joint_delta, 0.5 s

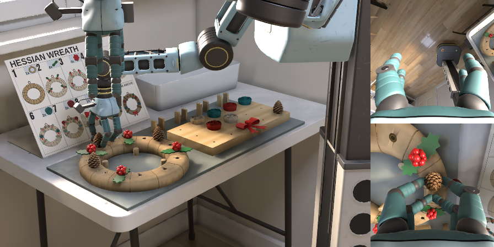R joints 20 16 -6 69 16 -86 55, 494 -316 61, 3 -1 -100, 58 -82 2, 25, tips 18 -19 129, 19 23 131, -19 4 125, -19 -5 126. L joints 120 69 -106 110 104 -98 131, 425 308 442, 0 0 -100, 0 -100 0, 112, tips 19 66 131, 19 -66 131, -19 -66 131, -19 66 131. Torso joints 810. Base. Camera 341 1298 754, -4 -93 -37, -100 5 -1

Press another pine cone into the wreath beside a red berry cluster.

R501501499514499477504507t500495501i500504500m500504500r500496500 L502502501503501498501500 B500500500
